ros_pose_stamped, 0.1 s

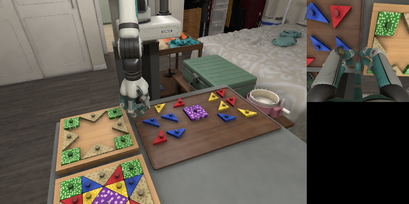R 540 -109 85, 0 -1 -100, -72 -69 0, 26, tips 0 -21 147, 20 -6 147, 12 17 147, -12 17 146, -20 -6 147. Base. Camera 1124 -172 537, -80 18 -58, 25 97 -4
pose: {position: {x: 0.5405, y: -0.1085, z: 0.0852}, orientation: {x: 0.919, y: -0.394, z: 0.002, w: 0.002}}
gripper: {position: 0.0260}
thumb: {thumb_x: 0.0000, thumb_y: -0.0208, thumb_z: 0.1468}
index: {index_x: 0.0201, index_y: -0.0063, index_z: 0.1469}
middle: {middle_x: 0.0122, middle_y: 0.0169, middle_z: 0.1471}
ring: {ring_x: -0.0124, ring_y: 0.0173, ring_z: 0.1465}
little: {little_x: -0.0202, little_y: -0.0061, little_z: 0.1471}
base: {forward: 0.0000, left: 0.0000, turn_left: 0.000}

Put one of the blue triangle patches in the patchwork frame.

pose: {position: {x: 0.5374, y: -0.0646, z: 0.0842}, orientation: {x: 0.920, y: -0.391, z: -0.002, w: 0.003}}
gripper: {position: 0.0258}
index: {index_x: 0.0202, index_y: -0.0065, index_z: 0.1469}
middle: {middle_x: 0.0119, middle_y: 0.0165, middle_z: 0.1470}
ring: {ring_x: -0.0124, ring_y: 0.0174, ring_z: 0.1465}
little: {little_x: -0.0204, little_y: -0.0061, little_z: 0.1470}
